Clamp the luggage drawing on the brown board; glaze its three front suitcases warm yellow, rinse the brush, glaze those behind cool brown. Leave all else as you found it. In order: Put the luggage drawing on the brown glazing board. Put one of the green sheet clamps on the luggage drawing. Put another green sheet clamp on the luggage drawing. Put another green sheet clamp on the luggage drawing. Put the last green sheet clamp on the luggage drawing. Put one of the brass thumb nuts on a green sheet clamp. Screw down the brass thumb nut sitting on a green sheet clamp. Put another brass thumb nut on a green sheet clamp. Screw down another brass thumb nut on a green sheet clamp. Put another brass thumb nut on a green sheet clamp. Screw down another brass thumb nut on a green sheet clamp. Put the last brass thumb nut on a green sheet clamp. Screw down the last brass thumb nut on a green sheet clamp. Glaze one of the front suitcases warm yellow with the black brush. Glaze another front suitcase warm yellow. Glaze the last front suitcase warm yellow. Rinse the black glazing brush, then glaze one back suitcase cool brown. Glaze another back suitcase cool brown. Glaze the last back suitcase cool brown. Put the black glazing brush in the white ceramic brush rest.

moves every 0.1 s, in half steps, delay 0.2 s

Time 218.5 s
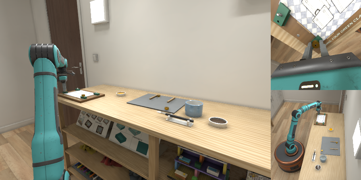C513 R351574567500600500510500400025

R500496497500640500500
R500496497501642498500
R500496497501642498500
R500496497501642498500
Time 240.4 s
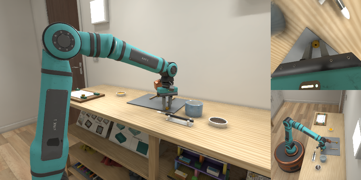C513 R548580463500600500404500471025

hold
R498484499
R496472502500498500500
R481464511500492500500
R464464523500484500500
R437472542500472500500
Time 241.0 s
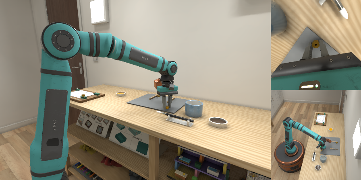C513 R548577463500600500405500470025

R414478557500464500500
R397486569500456500500
R391488574502452501500
R389488576500450503500
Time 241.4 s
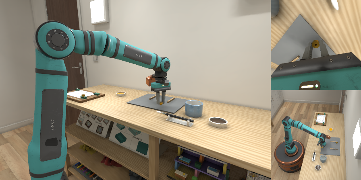C513 R536573472501600500412501453025

R388488577500450503500
R388488577500452503500
R387488576502452501500
R387488576502450501500
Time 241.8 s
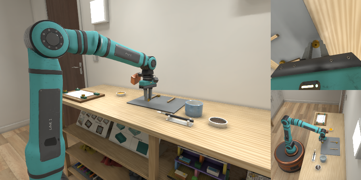C513 R517572485500600500429500429025

R387488576502450501500
R387490576502450501500
R388490574502450501500
R389490576500450500500
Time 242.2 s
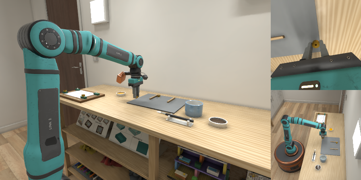C513 R499570498500600500452500412025

R389490576499450502500
R388492577499452502500
R388492577500452503500
R388490574502450501500
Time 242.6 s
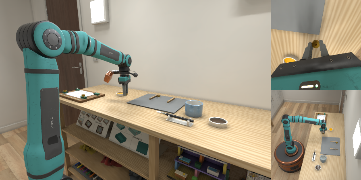C513 R480569511501600499479500402025

R388490574502450501500
R388490574502450501500
R389490576502450501500
R389490576500450503500
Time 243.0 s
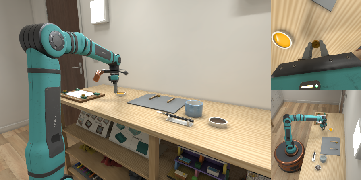C513 R462568524501600500508500400025

R389488576502450501500
R389490576500452500500
R388490574500452500500
R388490574499452502500
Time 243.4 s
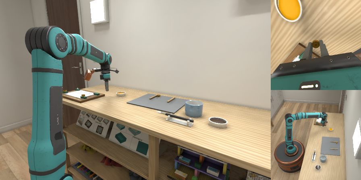C513 R443566537501600500536500407025

R388492574500450503500
R389492576502450501500
R389492576502450501500
R389492573502452501500
